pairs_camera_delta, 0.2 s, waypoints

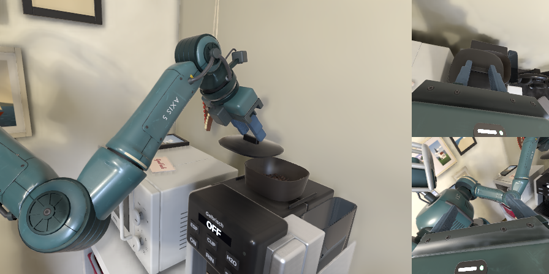R -207 -24 61, -31 -13 94, 90 27 33, 110. L 98 -11 542, 53 59 61, 59 26 -76, 39. Camera 551, 7 -96 -28

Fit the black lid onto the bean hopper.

R: position x=+0 y=+0 z=+0 | L: position x=+15 y=+3 z=-4 rotation rx=-0.3 ry=-1.4 rz=-0.8 grip=-9
